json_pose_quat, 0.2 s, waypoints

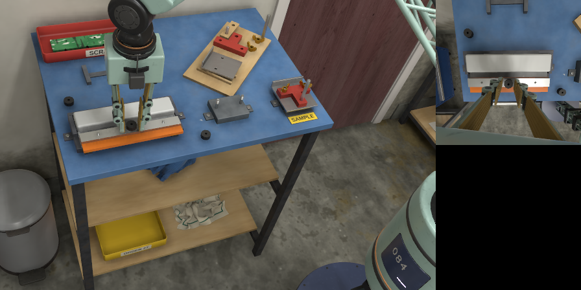R 671 -522 949, 1 0 -100, -99 16 -1, 35. Camera 911 261 1869, -35 -54 -76, -91 37 15
{"arm": {"position": [0.671, -0.522, 0.949], "rotation": [0.001, -0.649, 0.761, -0.003], "gripper": 0.035}}

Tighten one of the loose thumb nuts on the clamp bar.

{"arm": {"rotation": [0.001, -0.784, 0.621, -0.003], "gripper": 0.011}}
